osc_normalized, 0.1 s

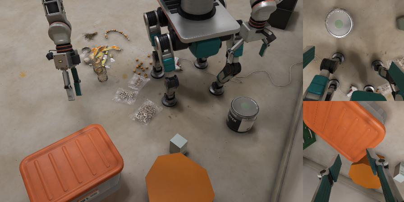R 343 -666 469, 53 -4 -85, -76 42 -49, 55. L 390 95 505, 0 0 -100, 0 -100 0, 144. Camera 1157 -538 1301, -63 16 -76, 27 96 -2

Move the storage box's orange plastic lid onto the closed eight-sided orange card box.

[-0.007, -0.075, 0.001, -0.051, -0.052, 0.145, 0.23, 0.027, 0.087, 0.012, 0.000, 0.000, 0.000, -1.00]
